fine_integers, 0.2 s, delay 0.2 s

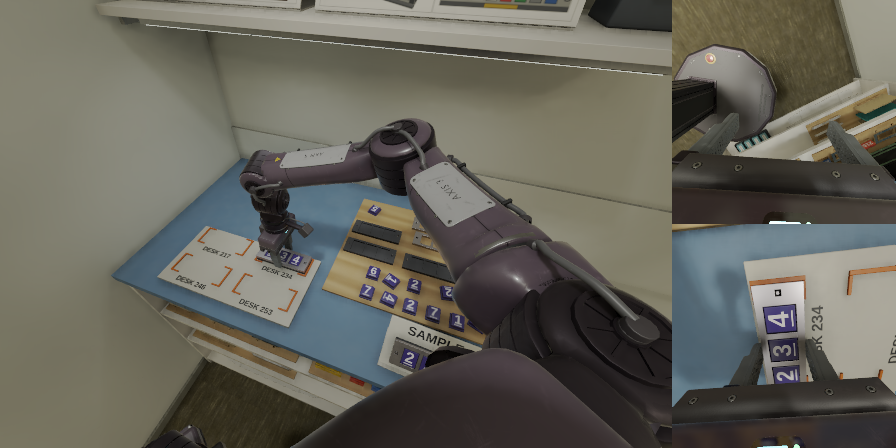R 582 -185 36, 0 0 -100, -57 82 0, 51. L 240 121 30, 7 10 -99, 99 7 7, 110. Base. Head -34 46. Camera 121 -46 641, 57 -39 -72, -57 -82 0
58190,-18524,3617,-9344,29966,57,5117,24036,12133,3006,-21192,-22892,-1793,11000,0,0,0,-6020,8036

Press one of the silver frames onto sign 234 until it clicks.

58104,-18501,3352,-9348,29964,54,6617,24040,12131,2984,-21187,-22889,-1800,11000,-22,-8,-2,-6015,8037
